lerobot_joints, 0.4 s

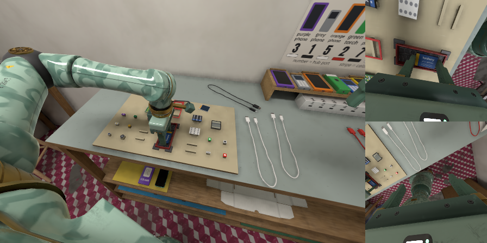R joints 143 38 -105 96 -98 121 -165, 471 -190 297, 0 0 -100, 0 -100 0, 110. L joints 103 58 -101 126 115 -98 24, 417 238 33, 1 0 -100, -96 -28 -1, 53. Torso joints 255. Base. Head 28 47. Camera 172 38 439, 60 32 -73, 47 -88 0
{"right_j1.pos": 142.8, "right_j2.pos": 38.0, "right_j3.pos": -105.4, "right_j4.pos": 96.5, "right_j5.pos": -98.3, "right_j6.pos": 120.8, "right_j7.pos": -165.2, "right_grip.pos": 100, "left_j1.pos": 103.3, "left_j2.pos": 58.0, "left_j3.pos": -100.7, "left_j4.pos": 125.6, "left_j5.pos": 115.2, "left_j6.pos": -98.5, "left_j7.pos": 24.2, "left_grip.pos": 48, "t1.pos": 254.5, "forward.pos": 0.0, "left.pos": 0.0, "turn_left.pos": 0.0, "pan.pos": 28.0, "tilt.pos": 46.9}

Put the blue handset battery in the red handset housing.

{"right_j1.pos": 142.8, "right_j2.pos": 38.1, "right_j3.pos": -105.5, "right_j4.pos": 96.5, "right_j5.pos": -98.4, "right_j6.pos": 120.8, "right_j7.pos": -165.2, "right_grip.pos": 100, "left_j1.pos": 103.4, "left_j2.pos": 57.2, "left_j3.pos": -101.2, "left_j4.pos": 125.3, "left_j5.pos": 115.5, "left_j6.pos": -99.2, "left_j7.pos": 24.9, "left_grip.pos": 47, "t1.pos": 254.6, "forward.pos": 0.0, "left.pos": 0.0, "turn_left.pos": 0.0, "pan.pos": 28.0, "tilt.pos": 46.9}
